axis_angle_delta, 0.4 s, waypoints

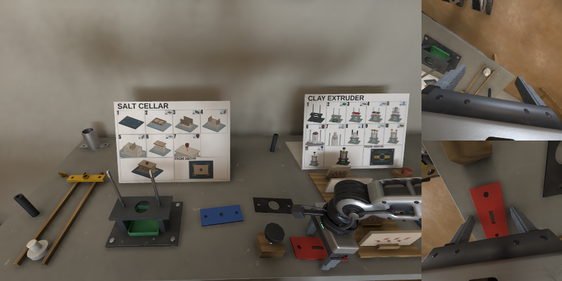R 215 -392 12, 0 0 -100, 90 -43 0, 79. L 381 299 280, 0 0 -100, 0 100 0, 110. Base. Head -24 36. Camera 121 -35 533, 74 -33 -58, -40 -92 0

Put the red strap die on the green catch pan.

right position: 0.0 0.0 0.1; rotation: -0.02 -0.95 -0.32 0.1; gripper: 3.9
left position: 0.0 0.0 0.0
base: 0.0 0.0 0.0
